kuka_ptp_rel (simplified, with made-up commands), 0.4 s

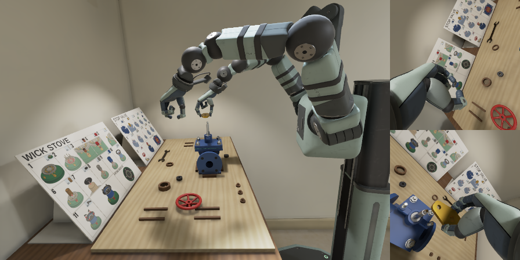R joints 151 2 49 89 45 -25 -7, 535 -2 262, -1 -1 -100, 99 14 -1, 31, tips 13 17 104, 20 60 105, 6 61 105, -8 36 46. L joints 158 35 29 86 45 -33 -49, 557 294 298, -1 0 -100, -98 20 1, 11, tips 14 -22 91, 14 -57 92, 5 -36 62, -8 -34 55. Torso joints 673. Base. Camera 284 876 417, 32 -92 -24, -95 -31 -6

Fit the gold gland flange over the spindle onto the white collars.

R: PTP_REL {A1 -1.04, A2 -2.55, A3 1.41, A4 -3.25, A5 -2.80, A6 -1.71, A7 -2.90}
R: GRIP(16.4)
L: PTP_REL {A1 0.00, A2 -0.07, A3 0.05, A4 0.03, A5 0.02, A6 0.02, A7 0.07}
L: GRIP(11.5)
